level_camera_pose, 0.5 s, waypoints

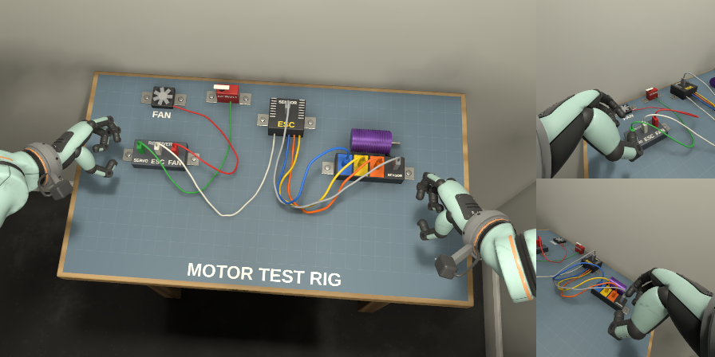R 214 820 219, -40 92 5, -1 -6 100, 16, tips 14 19 91, 14 59 92, 5 36 62. L -245 872 329, 60 80 -1, -12 7 -99, 16, tips 14 -19 91, 14 -60 91, 6 -36 62. Base. Camera 979, -1 95 31, 100 1 0
R554705305460592505499494600016t500500500i500500500m500500500 L439718332560580499488507401016t500500500i500500500m500500500 B500500500

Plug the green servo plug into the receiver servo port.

R554705305460592505499494600017 L440706314541591499487505401017i500501500
